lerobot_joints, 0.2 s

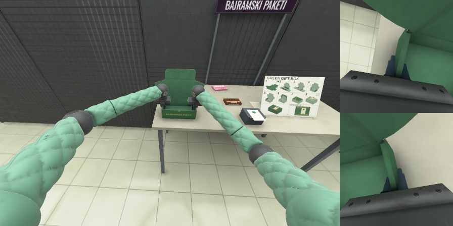R joints 46 28 -38 84 35 -92 36, 953 -261 28, 33 -4 -94, -13 -99 0, 9. L joints 72 17 -80 71 57 -74 47, 986 -18 30, 33 -4 -94, -13 -99 -1, 9. Torso joints 652. Base. Camera 153 -8 643, 78 -6 -63, -7 -100 0
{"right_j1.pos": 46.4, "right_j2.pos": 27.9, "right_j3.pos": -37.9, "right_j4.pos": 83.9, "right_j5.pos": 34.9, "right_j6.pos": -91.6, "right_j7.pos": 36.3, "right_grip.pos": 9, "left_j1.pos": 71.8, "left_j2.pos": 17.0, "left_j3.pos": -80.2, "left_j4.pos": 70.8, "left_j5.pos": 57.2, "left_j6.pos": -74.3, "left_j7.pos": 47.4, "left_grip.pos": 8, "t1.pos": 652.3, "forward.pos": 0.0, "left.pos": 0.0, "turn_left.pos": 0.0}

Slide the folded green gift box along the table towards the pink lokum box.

{"right_j1.pos": 47.9, "right_j2.pos": 26.7, "right_j3.pos": -38.3, "right_j4.pos": 80.0, "right_j5.pos": 34.2, "right_j6.pos": -90.0, "right_j7.pos": 35.2, "right_grip.pos": 6, "left_j1.pos": 72.1, "left_j2.pos": 15.2, "left_j3.pos": -80.0, "left_j4.pos": 66.5, "left_j5.pos": 57.6, "left_j6.pos": -72.7, "left_j7.pos": 45.1, "left_grip.pos": 5, "t1.pos": 652.4, "forward.pos": -0.1, "left.pos": 0.0, "turn_left.pos": 0.0}
